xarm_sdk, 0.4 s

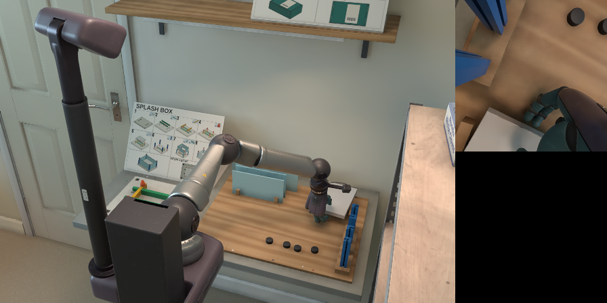R 658 -314 48, 73 -19 -66, -64 17 -75, 37, tips 14 21 124, 24 73 125, 6 73 125, -10 40 66, -22 39 59. Base. Camera -816 -474 1202, 80 30 -53, 35 -94 -1
arm.set_servo_cartesian([658.4, -313.9, 48.1, -131.2, 0.2, -104.6])
arm.set_gripper_position(330)
arm.move_thumb(14.4, 20.8, 124.0)
arm.move_index(23.8, 73.0, 125.2)
arm.move_middle(6.1, 73.1, 125.2)
arm.move_ring(-9.7, 40.1, 65.9)
arm.move_little(-21.6, 38.6, 59.1)
base.move(0.0, 0.0, 0.0)

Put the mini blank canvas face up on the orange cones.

arm.set_servo_cartesian([673.1, -318.2, 48.7, -123.1, 0.0, -104.5])
arm.set_gripper_position(118)
arm.move_thumb(15.4, 32.8, 124.0)
arm.move_index(23.8, 60.2, 125.2)
arm.move_middle(6.1, 60.2, 125.2)
arm.move_ring(-9.8, 39.8, 65.8)
arm.move_little(-21.3, 38.9, 58.3)
